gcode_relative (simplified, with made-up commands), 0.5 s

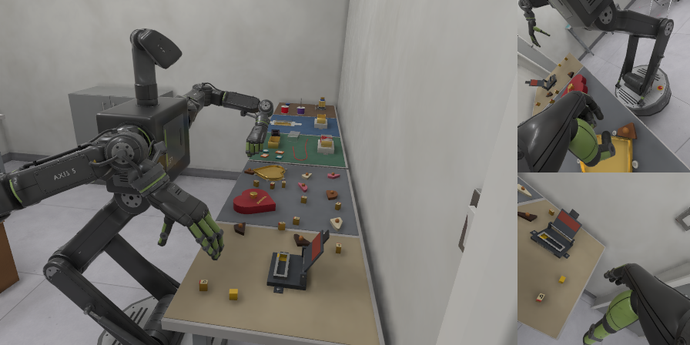R 291 -423 201, 0 0 -100, 100 -1 0, 96, tips 15 -12 123, 21 106 124, 4 106 125, -13 107 122, -28 104 102. L 277 443 82, 0 0 -100, 24 97 0, 12, tips 18 -28 107, 17 -66 107, 6 -43 74, -10 -40 66, -21 -39 59. Base. Camera 508 -1001 611, -13 92 -38, 99 15 3

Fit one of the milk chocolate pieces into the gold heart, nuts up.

T1 G91 G1 X-3.0 Y1.4 Z1.5 A-0.1 B-0.1 C0.0 S96.0
T2 G91 G1 X-2.7 Y1.2 Z0.2 A-0.1 B-0.2 C0.0 S12.1
M100 (base) -1.5 0.9 -0.2
